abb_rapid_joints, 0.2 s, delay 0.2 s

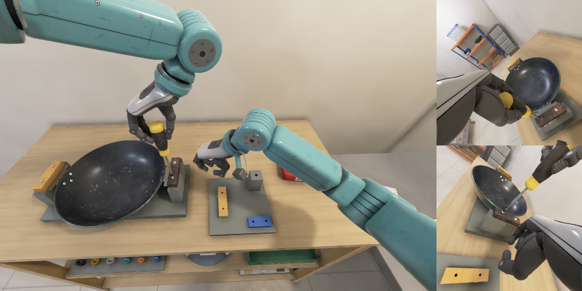R joints 54 20 -53 106 51 -78 4, 457 0 141, 0 0 -100, 49 87 0, 6, tips 17 32 106, 18 63 108, 6 43 75. L joints 129 7 -118 89 113 -106 161, 457 119 297, 0 0 -100, 5 -100 0, 23, tips 15 -26 124, 24 -64 126, 6 -63 125. Torso joints 319. Base. Head -3 46. Camera 145 -4 576, 70 -4 -72, -5 -100 0
T_ROB_R: MoveAbsJ [54.2,20.0,-53.3,106.5,51.2,-78.4,3.7], vmax, fine, tool0;
T_ROB_R: g_MoveTo 6.4;
T_ROB_R: Set_thumb [17.3,31.6,106.3];
T_ROB_R: Set_index [18.1,62.6,108.1];
T_ROB_R: Set_middle [6.2,43.4,74.6];
T_ROB_L: MoveAbsJ [129.1,7.4,-118.1,89.2,112.9,-105.8,160.9], vmax, fine, tool0;
T_ROB_L: g_MoveTo 22.5;
T_ROB_L: Set_thumb [15.3,-25.7,124.5];
T_ROB_L: Set_index [23.9,-63.7,125.5];
T_ROB_L: Set_middle [6.1,-62.7,125.3];
Set_torso [318.5];
Set_base [0.0,0.0,0.0];
Set_head [-2.9,45.7];

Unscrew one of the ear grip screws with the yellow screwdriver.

T_ROB_R: MoveAbsJ [54.3,20.1,-53.2,106.6,51.3,-78.5,3.8], vmax, fine, tool0;
T_ROB_R: g_MoveTo 6.1;
T_ROB_R: Set_thumb [17.4,30.7,106.6];
T_ROB_R: Set_index [18.0,62.2,108.4];
T_ROB_R: Set_middle [6.2,43.4,75.0];
T_ROB_L: MoveAbsJ [131.8,9.4,-117.5,95.6,107.8,-102.6,152.2], vmax, fine, tool0;
T_ROB_L: g_MoveTo 7.7;
T_ROB_L: Set_thumb [17.6,-47.7,118.4];
T_ROB_L: Set_index [21.6,-51.1,121.8];
T_ROB_L: Set_middle [6.2,-54.4,122.1];
